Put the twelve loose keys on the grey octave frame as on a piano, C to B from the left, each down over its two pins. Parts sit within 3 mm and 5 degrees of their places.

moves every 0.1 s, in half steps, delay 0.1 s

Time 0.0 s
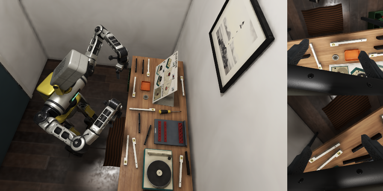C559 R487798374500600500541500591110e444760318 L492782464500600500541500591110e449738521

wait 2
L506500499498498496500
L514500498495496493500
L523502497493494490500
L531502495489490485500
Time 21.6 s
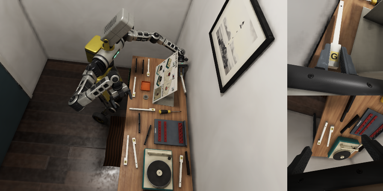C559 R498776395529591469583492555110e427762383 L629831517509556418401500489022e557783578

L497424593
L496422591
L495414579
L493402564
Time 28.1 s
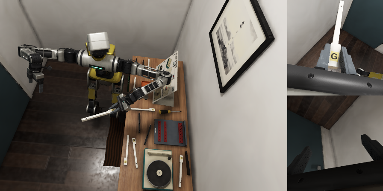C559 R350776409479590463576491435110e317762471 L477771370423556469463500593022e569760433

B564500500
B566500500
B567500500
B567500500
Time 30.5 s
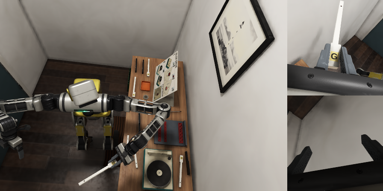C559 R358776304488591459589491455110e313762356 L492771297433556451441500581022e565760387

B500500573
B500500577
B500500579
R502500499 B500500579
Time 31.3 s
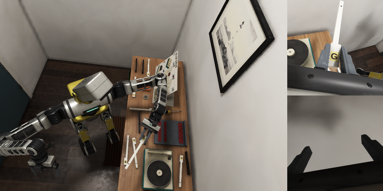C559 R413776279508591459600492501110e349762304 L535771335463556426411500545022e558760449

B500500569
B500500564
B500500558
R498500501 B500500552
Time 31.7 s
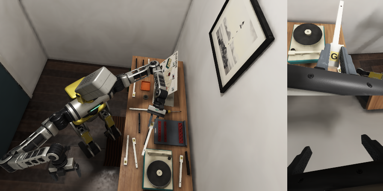C559 R439776277517591461597492522110e370762289 L546771357479556420403500525022e546760472

L499500498 B500500545
B500500537
B500500528
R497500499 B500500519
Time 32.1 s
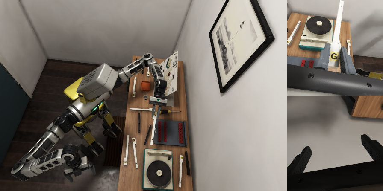C559 R455776279522591464593492535110e384762282 L551771372490556418401500512022e537760485

L499500498 B500500511
hold
hold
hold
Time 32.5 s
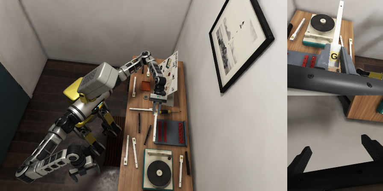C559 R458776279523591464592491537110e386763281 L552771375492556417400500510022e536760486

hold
L507514497500492500500
L516532491500482500500
L524550490500468500500
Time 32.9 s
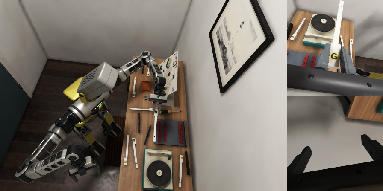C559 R458776279523591464592491537110e386763281 L553773374496556417400500505022e535760487

L530558489500458500500
L526550489500460500500
L522542490500464500500
L521540493500466500500
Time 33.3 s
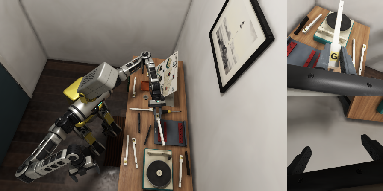C559 R458776279523591464592491537110e386763281 L559785371520556420403500476022e536761486

L519538494500466500500
L519536494500464500500
L520536496498464501500e517488473
L520536496498464501500
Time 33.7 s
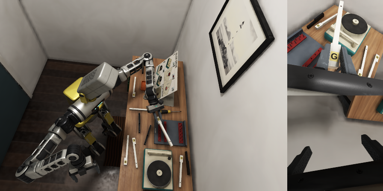C559 R458776279523591464592491537110e386763281 L563793370540556428413500451022e539759481

L522536495500462500500
L528552494500448500500
L533566495500436500500
L533572495498430501500e543510374
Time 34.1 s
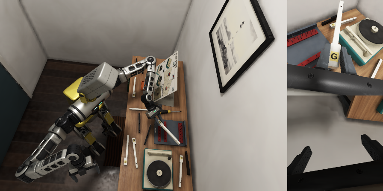C559 R458776279523591464592491537110e386763281 L569804369563557446435500424022e548759465

L531574497498430501500e534518372
L525576498500438500500e521530384
L521572498500448500500e510538398
L513564501500460500500
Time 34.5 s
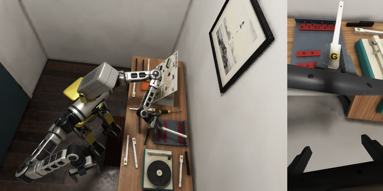C559 R458776279523591464592491537110e386762281 L576822368581556486484499401022e553765440

L507554501500474500500
L503542501500488500500
L500526500500496500500
L500512500
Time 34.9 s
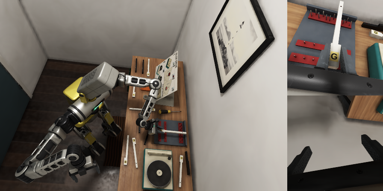C559 R458776279523591464592491537110e386762281 L577831368583556496496499400022e553771433

L500504500
hold
hold
L500504500
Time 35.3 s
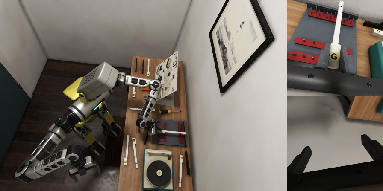C559 R458776279523591464592491537110e386762281 L577832368583556496496499400022e553772433

L500510500
L500512500
L500510500
L500510500
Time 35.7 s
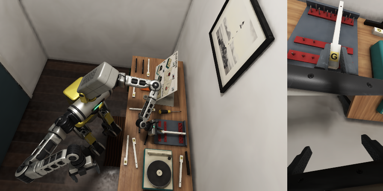C559 R458776279523591464592491537110e386762281 L577835368583556496496499400022e553773432

L500512500
L500514500
L500518500
L501522502
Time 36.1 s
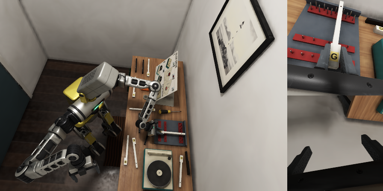C559 R458776279523591464592491537110e386762281 L577839368583556496496499400022e553775431

L501522502
L500518500
L500512500
L500508500
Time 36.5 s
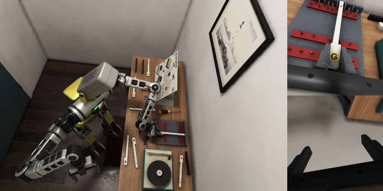C559 R458776279523591464592491537110e386762281 L577842368583556496496499400022e552777431

hold
hold
L500500500501500502500
L500502500501500502510
L500502500501500502505
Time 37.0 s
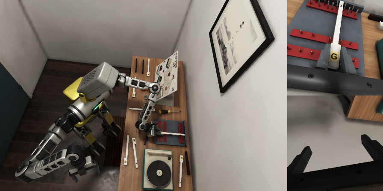C559 R458776279523591464592491537110e386762281 L577842368583556496496500400023e552777430

hold
hold
L500496500
L500480500e502484504
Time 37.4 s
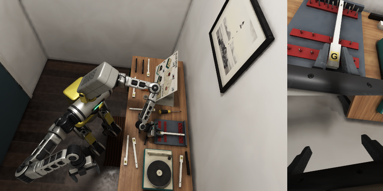C559 R458776279523591464592491537110e386762281 L577842368583556497496500400027e552777431

L498464505e503470507
L487458530500492504500e504474524
L476458561503482512500e505478541
Re496496502 L465468589503472516500e503480551
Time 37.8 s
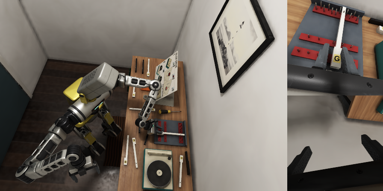C559 R458776279523591464592491537110e386762281 L574833375580560502502501400027e553772436

L453484608502464521500
L448496616502458525500
L448500616500456526500
Re502500499 L447502615499454527500e487500575
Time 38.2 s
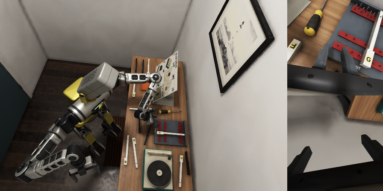C559 R458776279523591464592491537110e386762281 L563831400565573524531504405027e552771451

L446502613498452529500e479498581
Re498498501 L444502612496450530500e471502593
L443502610491448530500e460506603
L444500607488448527500e445506615
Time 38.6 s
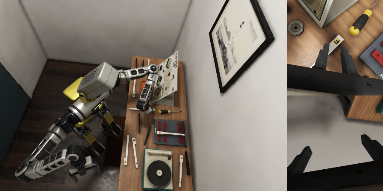C559 R458776279523591464592491537110e385762281 L549831427531587539565511425027e546771472

L443502605488448527500e428506616
L444502603485450526500
L446500602482450523500
L446498602481452521500e357514608
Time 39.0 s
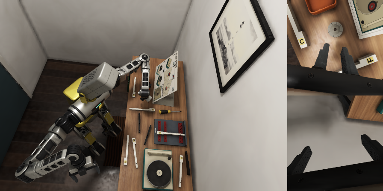C559 R458776279523591464592491537110e385762281 L539831447503594535584516449027e525772498

L445498600480454520500e346520587
L446502597479454516500e337498566
L447502599480456513500e338474544
L454504594482464510500
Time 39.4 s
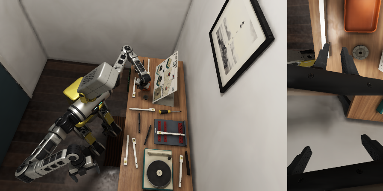C559 R458776279523591464592491537110e385762281 L525832471480597513596522480027e489772514

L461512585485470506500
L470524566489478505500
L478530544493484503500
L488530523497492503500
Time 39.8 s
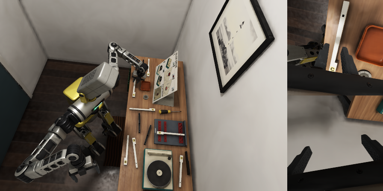C559 R458776279523591464592491537110e385762281 L519836483476597502597524493027e469771514

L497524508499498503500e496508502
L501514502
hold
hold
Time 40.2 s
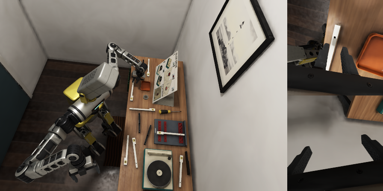C559 R458776279523591464592491537110e386762281 L519839484475597501597525493027e468772514

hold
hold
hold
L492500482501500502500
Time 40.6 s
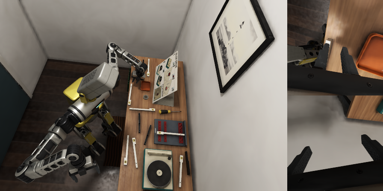C559 R458776279523591464592491537110e386762281 L519839484475597501597525494027e469772514

L481500462501500506500
L474500450500500511500
L472498445500500511500e530504504
L473498448501502508500e529508501
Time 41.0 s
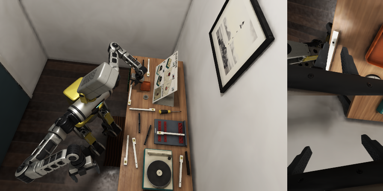C559 R458776279523591464592491537110e386762281 L513839473469595502595531493027e474771514

L477500458501502506500e527504501
L488500477500500504500e518502501
L497500493
hold
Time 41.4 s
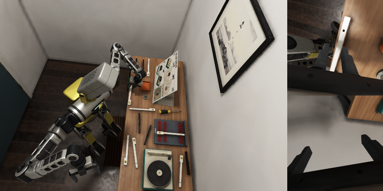C559 R458776279523591464592491537110e386762281 L511839468466594503594534493027e477772514

hold
L501514502
L501528502
L501536502
L500538500
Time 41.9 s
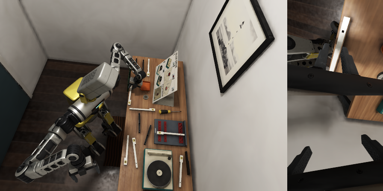C559 R458776279523591464592491537110e386762281 L511844469466594503594534493027e479772514

L500530500
L500520500e507506501
L500512500e501510497
Le500504500
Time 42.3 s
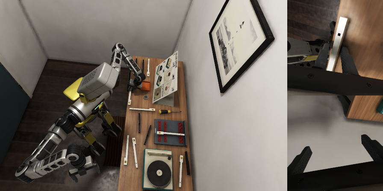C559 R458776279523591464592491537110e386762281 L511849469466594503594534493027e481773514

hold
hold
hold
L500500500500500500473
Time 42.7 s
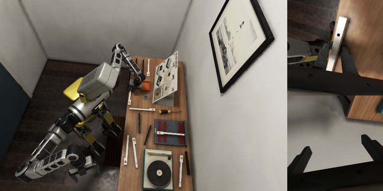C559 R458776279523591464592491537110e386762281 L511850469466594503594534493027e481773514

hold
hold
hold
hold
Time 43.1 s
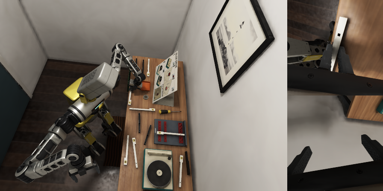C559 R458776279523591464592491537110e386762281 L511849469467594503594534493014e481773514

hold
L498486501
L502466499
L519450488500508500500
L540446472499516498500e547510497
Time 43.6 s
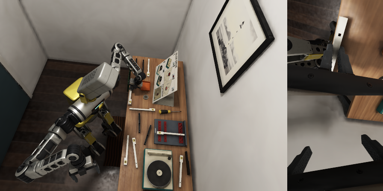C559 R458776279523591464592491537110e386762281 L513842468467594503594533491012e481772514

L564456452498526496500e589516490
L581470436498534494500e623508477
L584476422497540493500e634500461
L582478417494542492500e624496450
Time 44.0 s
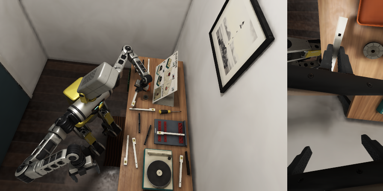C559 R458776279523591464592491537110e385762281 L529835454472596510590530467012e506774509

L575478413493544490500e612494441
L569478409493546490500
L569476407493546490500
L569478407492546491500
